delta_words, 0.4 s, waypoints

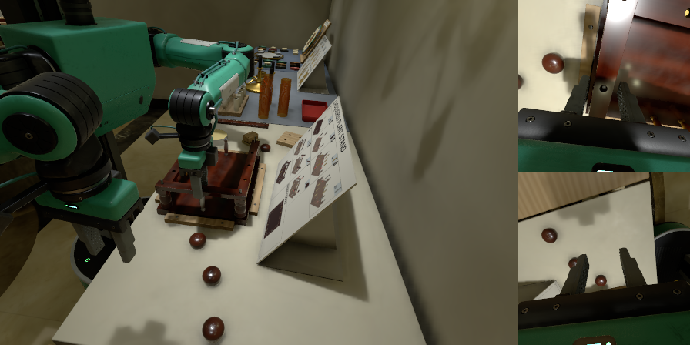R -199 326 246, 0 100 0, -98 0 21, 43. L -122 417 506, 1 100 0, 11 0 99, 39. Base. Camera 514, 3 58 81, 100 -5 0

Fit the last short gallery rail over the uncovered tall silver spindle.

R right 15 down 19 away 32 tipaway 0 open 11 L right 7 up 39 away 49 tipaway 0 B500500500
